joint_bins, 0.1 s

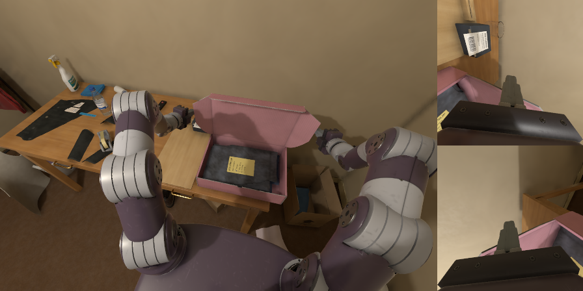R joints 20 38 26 86 -50 -48 -66, 653 -272 288, 89 28 -36, -35 -10 -93, 0. L joints 25 34 33 83 -52 -47 -65, 637 312 288, 90 -22 -37, 36 -9 93, 0. Torso joints 764. Base. Head 14 52. Camera 15 19 873, 60 15 -78, 25 -97 0

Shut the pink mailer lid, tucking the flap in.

121 124 133 132 145 127 118 0 121 123 134 132 144 127 118 0 128 128 128 128 128 128
